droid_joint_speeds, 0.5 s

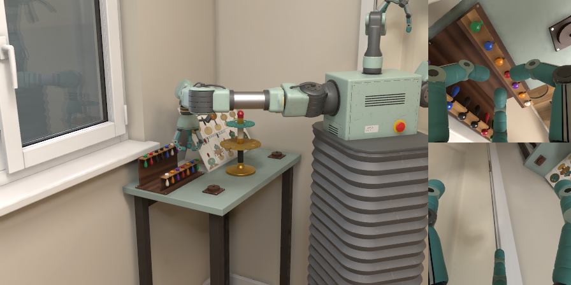R joints 3 146 74 101 -79 131 154, 206 -159 616, 42 0 -91, 65 70 30, 142, tips 0 -82 147, 71 41 147, -71 41 147. L joints 111 85 -115 92 -121 104 -162, 379 576 129, -1 0 -100, -73 -69 1, 29, tips 0 22 132, 19 -12 132, -20 -10 132. Torso joints 393. Base. Camera -1546 959 729, 93 -23 -28, -25 -97 -2

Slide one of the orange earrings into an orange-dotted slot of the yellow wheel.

[0.00, 0.00, 0.00, 0.00, 0.00, 0.00, 0.00, 0.00, 0.000, 0.000, 0.000, 0.000, 0.000, 0.000, 0.000, 0.000, 0.000, -0.04, 0.01, 0.00, -0.01, 0.02, -0.07, 0.02, 0.80, 0.000, 0.000, 0.000, 0.000, 0.000, 0.000, 0.000, 0.000, 0.000, 0.000, 0.000, 0.000, 0.000]
